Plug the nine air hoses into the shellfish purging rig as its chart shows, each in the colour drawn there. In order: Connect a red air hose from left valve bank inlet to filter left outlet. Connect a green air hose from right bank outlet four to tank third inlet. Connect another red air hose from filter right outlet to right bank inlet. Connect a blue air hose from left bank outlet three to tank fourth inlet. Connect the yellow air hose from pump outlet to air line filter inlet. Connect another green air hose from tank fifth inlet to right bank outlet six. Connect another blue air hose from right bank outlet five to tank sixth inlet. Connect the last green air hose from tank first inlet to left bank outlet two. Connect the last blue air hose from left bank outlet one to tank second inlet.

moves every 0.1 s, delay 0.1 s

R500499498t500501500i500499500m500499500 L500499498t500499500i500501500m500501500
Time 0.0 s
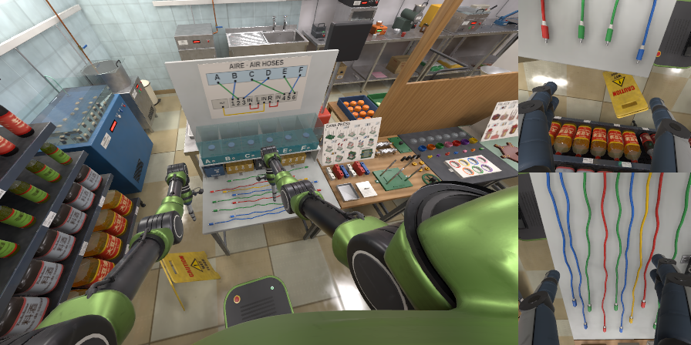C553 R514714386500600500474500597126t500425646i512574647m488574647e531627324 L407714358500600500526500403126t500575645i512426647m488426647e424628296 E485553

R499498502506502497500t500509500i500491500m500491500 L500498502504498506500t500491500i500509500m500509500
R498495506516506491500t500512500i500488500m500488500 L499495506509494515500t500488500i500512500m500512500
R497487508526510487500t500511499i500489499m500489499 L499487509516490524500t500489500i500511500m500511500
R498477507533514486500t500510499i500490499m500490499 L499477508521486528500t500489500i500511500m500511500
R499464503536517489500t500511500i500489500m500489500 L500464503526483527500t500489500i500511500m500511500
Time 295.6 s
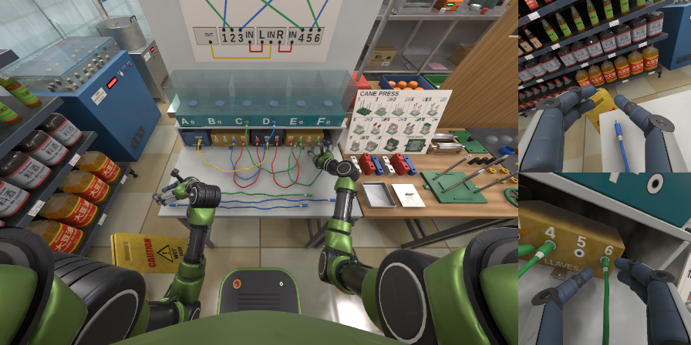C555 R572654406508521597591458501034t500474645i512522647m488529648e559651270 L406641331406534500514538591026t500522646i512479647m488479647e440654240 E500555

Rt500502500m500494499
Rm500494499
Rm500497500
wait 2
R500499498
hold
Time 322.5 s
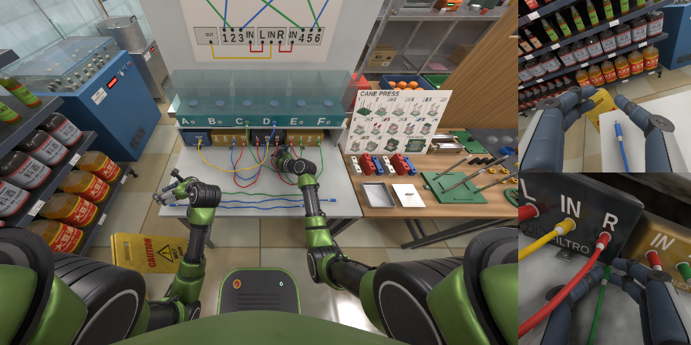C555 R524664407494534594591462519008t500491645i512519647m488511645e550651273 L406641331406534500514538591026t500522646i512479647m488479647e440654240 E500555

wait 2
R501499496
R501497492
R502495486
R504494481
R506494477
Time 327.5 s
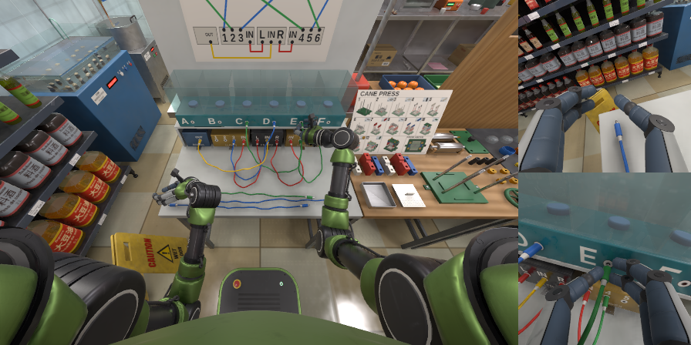C555 R545624408486535593595477523008t500490645i512519647m488511645e558645287 L406641331406534500514538591026t500522646i512479647m488479647e440654240 E500555

R497501502506500468500
R497501502506500466500
R499500503504500486500
R502499503503501510500
R505500503502501529500
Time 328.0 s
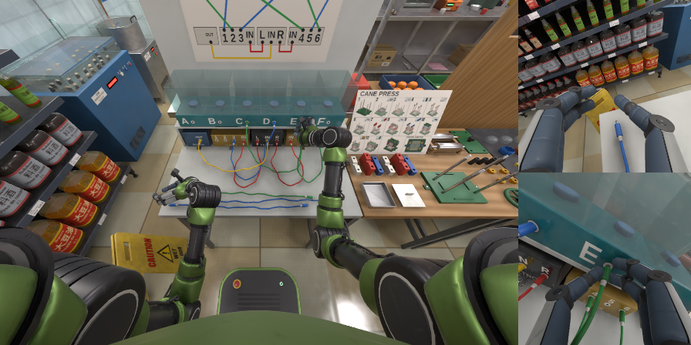C555 R545624409496531595583448521008t500490645i512519647m488511645e556645288 L406641331406534500514538591026t500522646i512479647m488479647e440654240 E500555

R505500503502501533500
R503499503501500514500
R500500503501500490500
R498499503501500471500
R497500503501500468500
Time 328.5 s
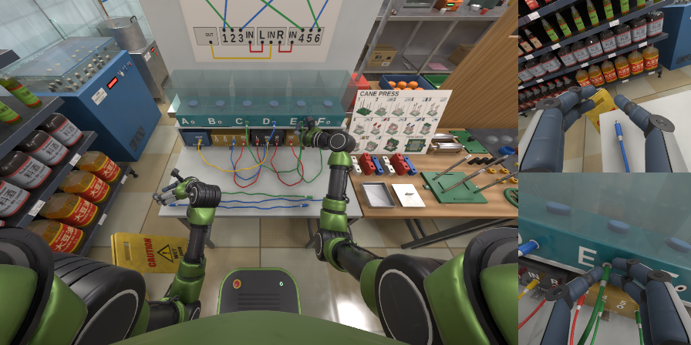C555 R545625410490528595591465520008t500490645i512519647m488510645e557646286 L406641331406534500514538591026t500522646i512479647m488479647e440654240 E500555

R499499503500500487500
R502498503500500508500
R503498501500500515500
R502499499
hold
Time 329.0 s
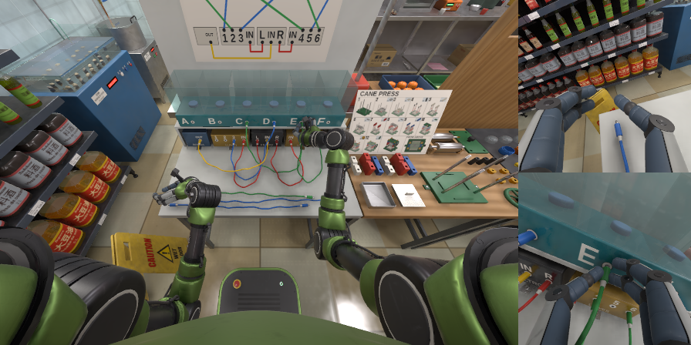C555 R545624410492529595588458520008t500490645i512519647m488510644e556646287 L406641331406534500514538591026t500522646i512479647m488479647e440654240 E500555

hold
hold
hold
R502498501500501512500
R503497502500501520500
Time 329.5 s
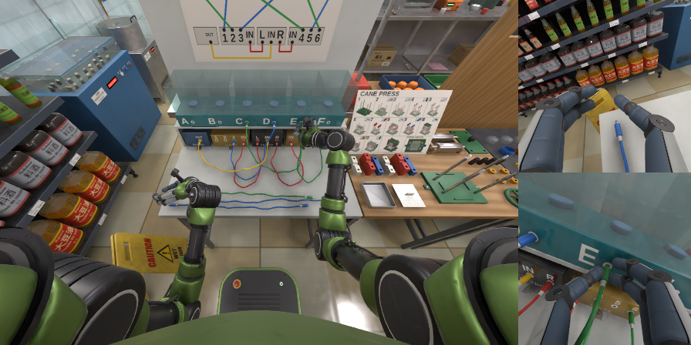C555 R545625409492529595589459520008t500490645i512519647m488510644e557646286 L406641331406534500514538591026t500522646i512479647m488479647e440654240 E500555

R502498503500500510500
R499499503501500489500
R497499503501500472500
R497499503501500470500
R499499503500500488500
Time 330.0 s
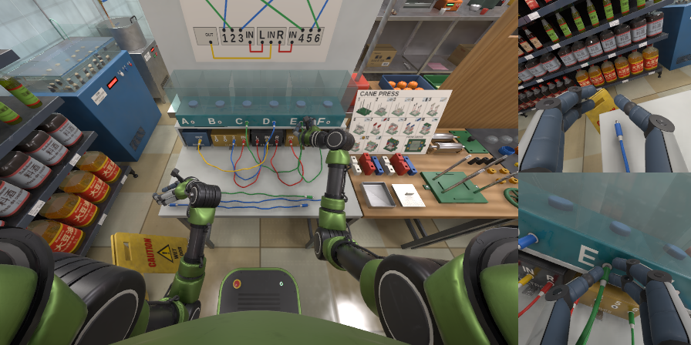C555 R545624410493529595587455520008t500490645i512519647m488510644e557646287 L406641331406534500514538591026t500522646i512479647m488479647e440654240 E500555

R502499503500500509500
R504499503500500525500
R504499503501501528500
R502499503501501512500
R500499503501500493500
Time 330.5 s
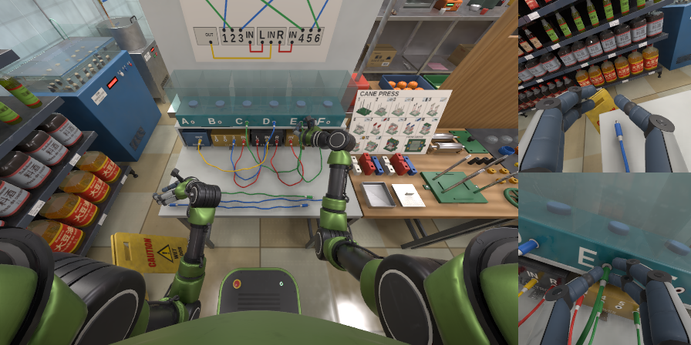C555 R545624410489528595593470520008t500490645i512519647m488510644e557646287 L406641331406534500514538591026t500522646i512479647m488479647e440654240 E500555

R499499501501500486500
R499499500
R500499500500500496500
hold
hold
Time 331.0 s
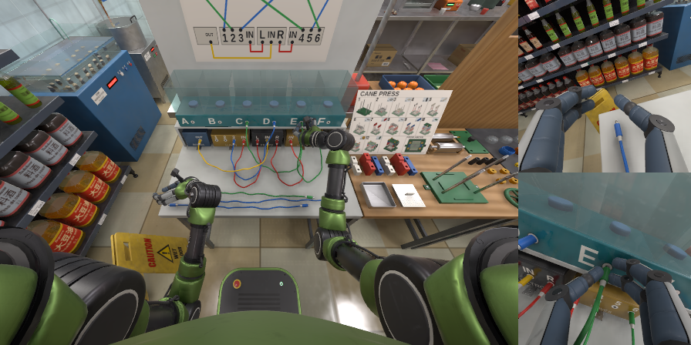C555 R545624409492529595589459520008t500490645i512519647m488510644e557646286 L406641331406534500514538591026t500522646i512479647m488479647e440654240 E500555

hold
hold
R502499501501501511500
R503499503501501519500
R502499503500500509500
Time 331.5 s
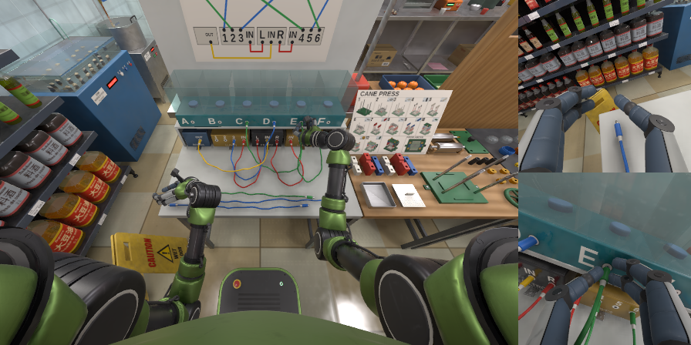C555 R545624409491528595591464520008t500490645i512519647m488510644e557646287 L406641331406534500514538591026t500522646i512479647m488479647e440654240 E500555

R500499504500500490500
R497499504500500473500
R497500504501500470500
R499499504501500487500
R502499503501500509500
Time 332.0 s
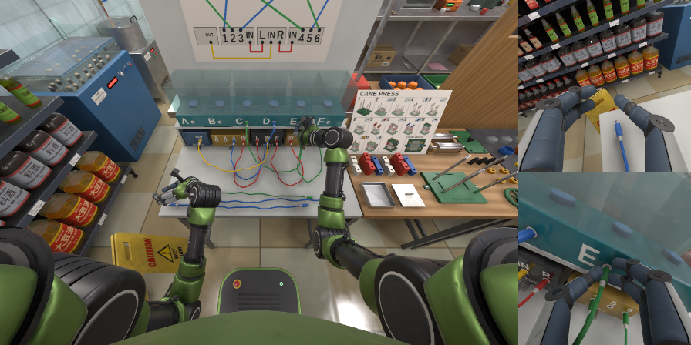C555 R545624410496530595583448520008t500490645i512519647m488510644e556645288 L406641331406534500514538591026t500522646i512479647m488479647e440654240 E500555

R504499503500501525500
R505499503500501528500
R503499503500500512500
R500499502501500493500
R499499501501500486500
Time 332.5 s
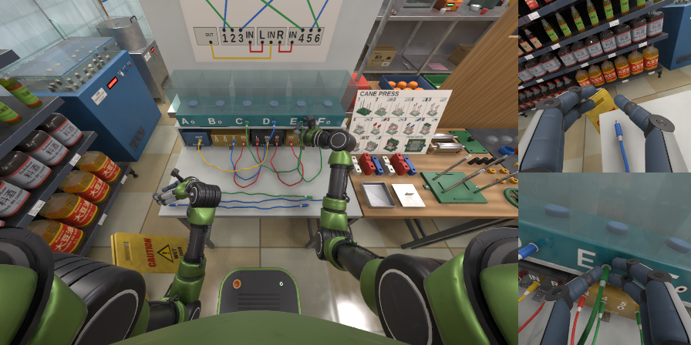C555 R545624410489528595593470520008t500489645i512519647m488510644e558646287 L406641331406534500514538591026t500522646i512479647m488479647e440654240 E500555

R499499500
hold
R500499500
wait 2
R500499500t500507497m500490496
R500499499t500499500m500499500
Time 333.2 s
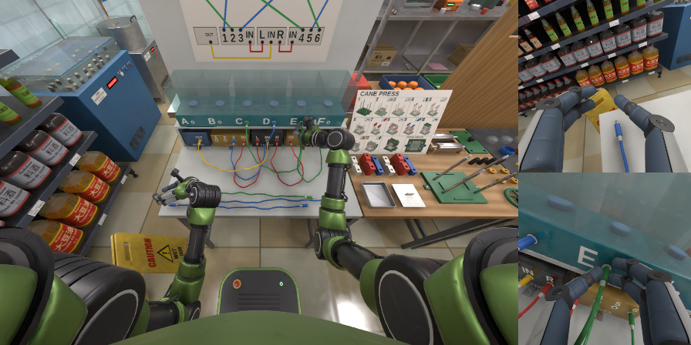C555 R545624410492529595589460520008t500489645i512519647m488510644e557646287 L406641331406534500514538591026t500522646i512479647m488479647e440654240 E500555

Rt500498500i500502500m500501500
Rt500498500m500502500
R500500497502501499500i500499500
R500502495505503500500i500497500
R500504491508505500500i500496500m500499500
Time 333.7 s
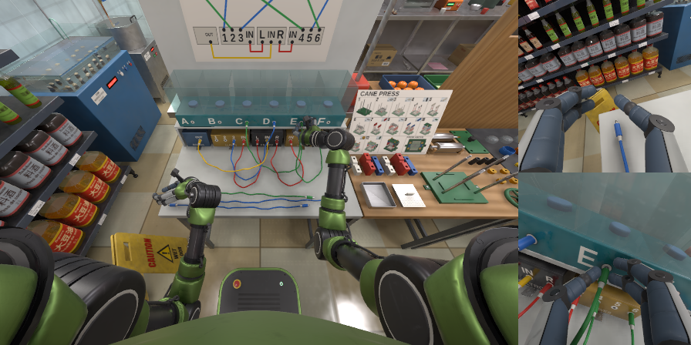C555 R545624409492528596589459519013t500486646i512520647m488512644e557646286 L406641331406534500514538591026t500522646i512479647m488479647e440654240 E500555

R500505489510506501500
R500505490510505500500
R500504492508504501500t500501499
R500502495505502500500
hold
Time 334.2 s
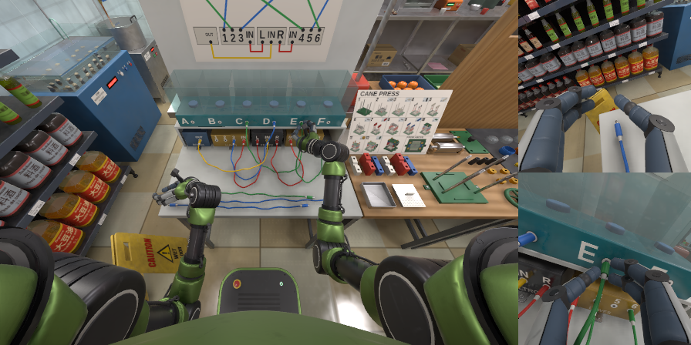C555 R545626406500516599591458507011t500486645i512517647m488511644e555650276 L406641331406534500514538591026t500522646i512479647m488479647e440654240 E500555

Rt500501500
hold
hold
Rt500509498i500503500m500490497
Rt500513497
Rm500491497
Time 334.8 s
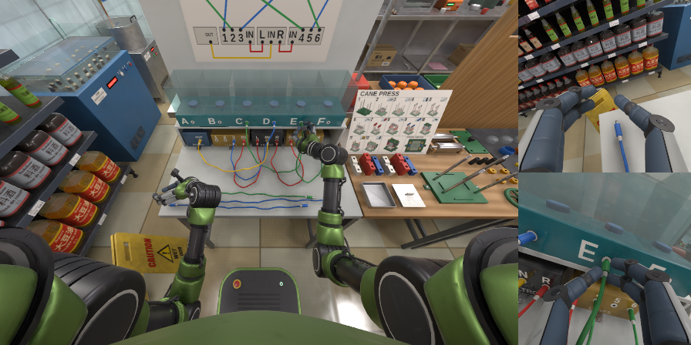C555 R545626406500515599590458506007t500489645i512518647m488508644e555650275 L406641331406534500514538591026t500522646i512479647m488479647e440654240 E500555

R501499499m500485494
Rm500482493
Rm500481491
Rm500480489
Rm500480489
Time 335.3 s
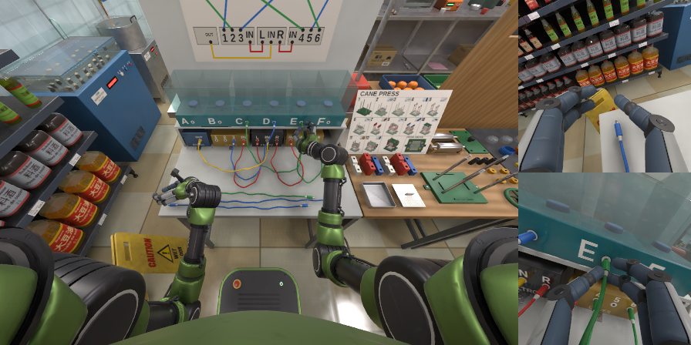C555 R545626406500515599590458506006t500491646i512519647m488508645e555650275 L406641331406534500514538591026t500522646i512479647m488479647e440654240 E500555

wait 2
R498496501494502500500
R498494502488504501500
R499493503489504506500
R500496506493503510500
R500499509498501504500
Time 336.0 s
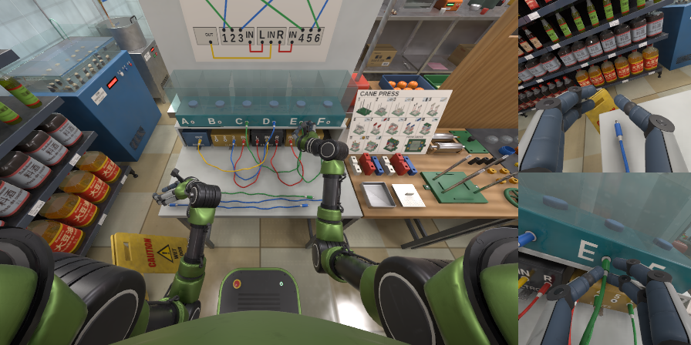C555 R545625406503524597591460507006t500490646i512519647m488508645e554649279 L406641331406534500514538591026t500522646i512479647m488479647e440654240 E500555

R500500514500500496500
R501501520501500492500m500488494
R502502525m500483491
R502502524m500480489
R502502519m500480489
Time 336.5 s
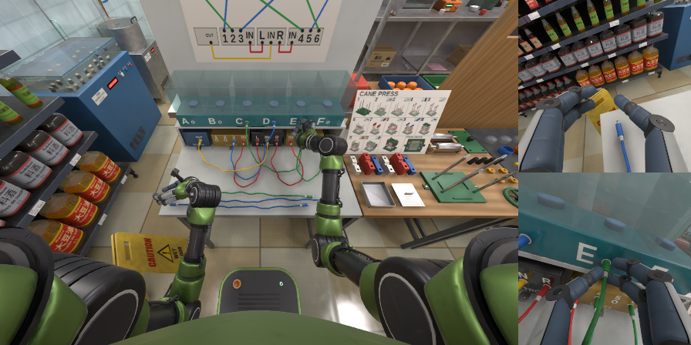C555 R545625410504526596591460508007t500490645i512519647m488508644e554648284 L406641332406534500514538592026t500522646i512479647m488479647e440654241 E500555

R501501511m500480489
R501500503
R500499497
R499498493
R499498494
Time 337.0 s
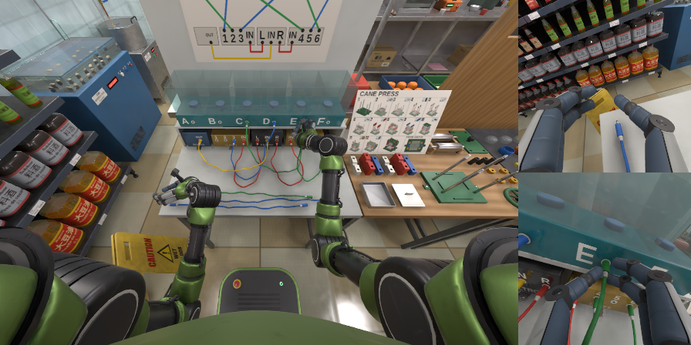C555 R545625408504526596591459507007t500490645i512519647m488508644e554648282 L406641332406534500514538591026t500522646i512479647m488479647e440654240 E500555

R499498495
hold
hold
hold
hold
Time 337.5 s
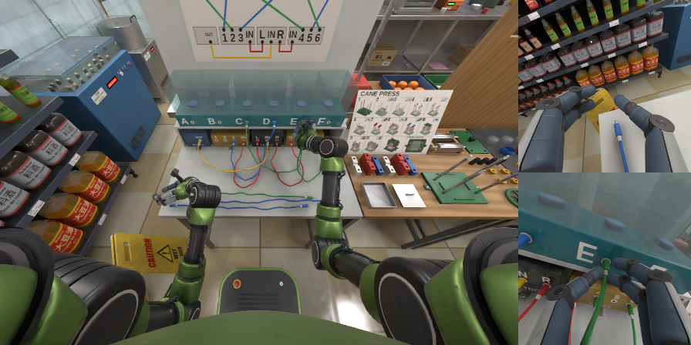C555 R545625407504526597591459507006t500490646i512519647m488507644e554648280 L406641331406534500514538591026t500522646i512479647m488479647e440654239 E500555

R499498499t500494499i500497500m500505501 L500499499
R499498502t500485499i500502500m500517503 L500498499
Rt500484499i500502500m500520503
R500499501t500491500m500513502 L500497499
R500499497t500499500m500502500 L500499499
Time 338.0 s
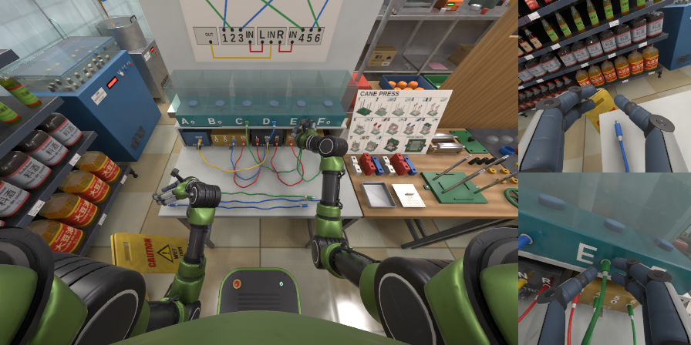C555 R545625407504525597591459507025t500478645i512520647m488520647e554648281 L406641331406534500514538591026t500522646i512479647m488479647e440654240 E500555

R500496493 L500501499
R500491485m500497500 L500503499
R500486477 L500504499
R500486467499503500500 L500504499
R500488457499505500500 L500505499
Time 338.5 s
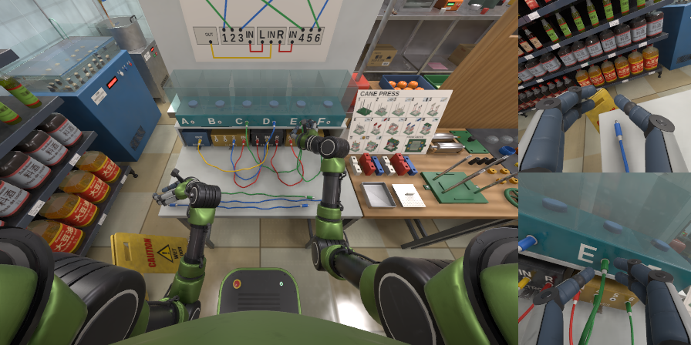C555 R545623404504526597591459507027t500477645i512521647m488521647e554649279 L406641331406534500514538591026t500522646i512479647m488479647e440654239 E500555

R499492446499509501500 L500506499
R499494439499511501500 L500506499
R498496445499515501500 L500507499
R498498456499519502500 L500507499
R498502468499522502500 L500508499
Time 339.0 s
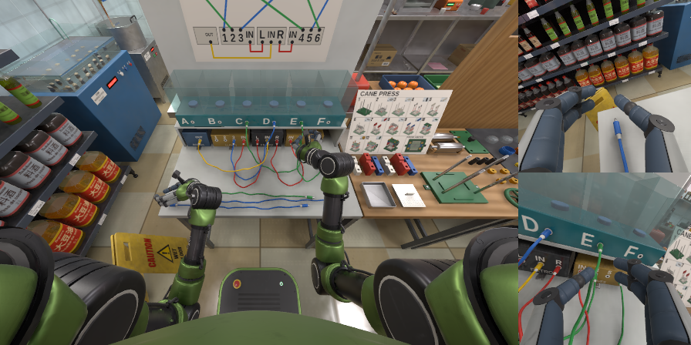C555 R545619382516527595592460496027t500477645i512521647m488521647e552653263 L406644331406534500514538591026t500522646i512479647m488479647e440654238 E500555

R498506474499524502500 L500508500
R498511473498524502500 L500508500
R498515469498524502500 L500508499
R498518464498524502500 L500508498
R499521460498524502500 L500507498
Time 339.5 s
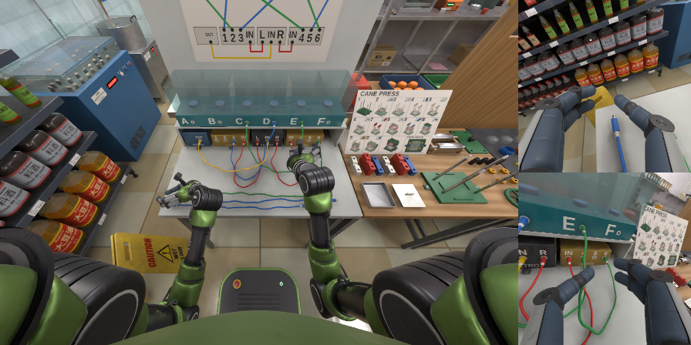C555 R545622369545531584586462467027t500477645i512521647m488521647e551654253 L406647331406534500514538591026t500522646i512479647m488479647e439653237 E500555

R499524458498524502500 L500507499
R499526456499524502500 L500506500
R499527456499524502500 L500506500
R500528456499524502500 L500505499
R500528458498525502500 L500504499
